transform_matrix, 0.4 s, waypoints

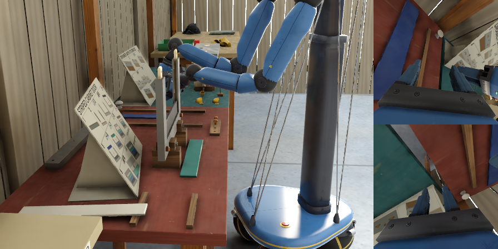R 569 -359 90, 36 -8 -93, 57 81 15, 34. L 582 -210 94, 60 -61 -52, -24 -75 61, 73. Base. Camera 788 1729 555, -16 -94 -30, -99 17 -1
right matrix: -0.740 0.569 0.359 0.569 0.583 0.809 -0.081 -0.359 -0.337 0.149 -0.930 0.090; gripper: 0.034
left matrix: 0.764 -0.236 0.600 0.582 0.245 -0.754 -0.609 -0.210 0.597 0.612 -0.519 0.094; gripper: 0.073
base: 0.000 0.000 0.000

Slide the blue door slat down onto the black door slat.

right matrix: -0.760 0.445 0.473 0.561 0.470 0.880 -0.073 -0.346 -0.448 0.167 -0.878 0.106
left matrix: 0.712 -0.245 0.658 0.635 -0.001 -0.937 -0.348 -0.178 0.702 0.248 -0.667 0.090
